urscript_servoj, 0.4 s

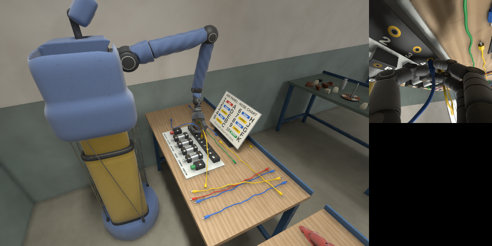R joints 6 105 -87 117 -43 -1 -138, -65 -689 918, -55 14 -82, -51 -84 20, 3, tips 0 -14 158, 15 15 161, -15 8 158. Torso joints 924. Base. Camera -1175 -233 1847, 79 -24 -57, -30 -95 -2
servoj([0.1107, 1.8270, -1.5113, 2.0422, -0.7429, -0.0124, -2.4146])
rq_move(250)
set_thumb([0.000, -0.014, 0.158])
set_index([0.015, 0.015, 0.161])
set_middle([-0.015, 0.008, 0.158])
set_torso([0.924])
set_base([0.000, 0.000, 0.0000])

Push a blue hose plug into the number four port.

servoj([0.1059, 1.8607, -1.5425, 2.0894, -0.6749, -0.0836, -2.4050])
rq_move(227)
set_thumb([0.000, -0.020, 0.159])
set_index([0.015, 0.019, 0.160])
set_middle([-0.015, 0.019, 0.160])
set_base([0.000, 0.000, 0.0001])
